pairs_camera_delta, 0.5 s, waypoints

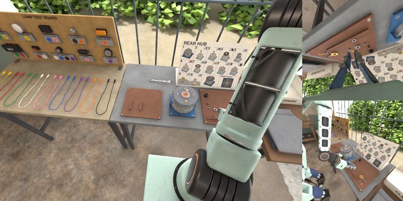R 416 63 753, 27 -14 95, -93 -31 21, 14. Base. Camera 709, 0 -57 -82

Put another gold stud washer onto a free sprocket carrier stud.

position x=-94 y=-89 z=-55 rotation rx=+0.3 ry=-28.0 rz=-40.5 grip=-1 | base forward=+0 left=+0 turn_left=+0.0
